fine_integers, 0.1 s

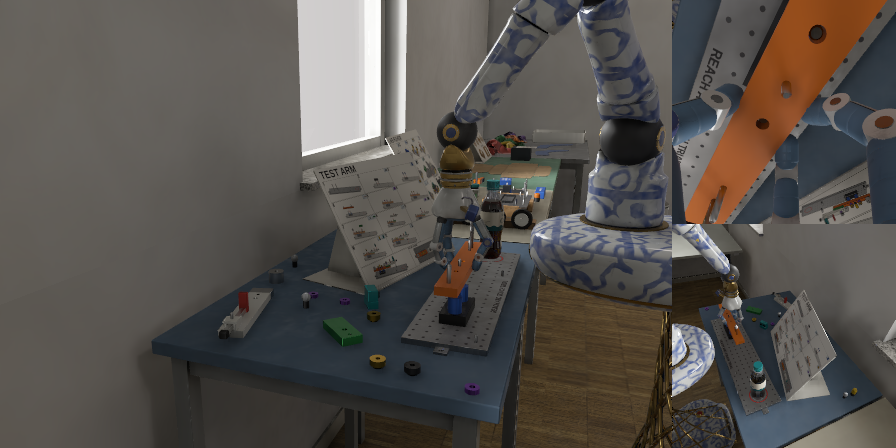R 358 180 110, -2 1 -100, 100 0 -2, 36, tips 0 -39 147, 18 11 144, -15 11 144. Base. Camera 154 1239 445, 38 -89 -24, -92 -39 -2
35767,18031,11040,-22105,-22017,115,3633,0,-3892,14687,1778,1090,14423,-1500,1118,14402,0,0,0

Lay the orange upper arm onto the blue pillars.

35759,18037,10505,-22102,-22015,119,2082,0,-1490,13885,1943,-193,14187,-1478,-418,13992,-13,5,0
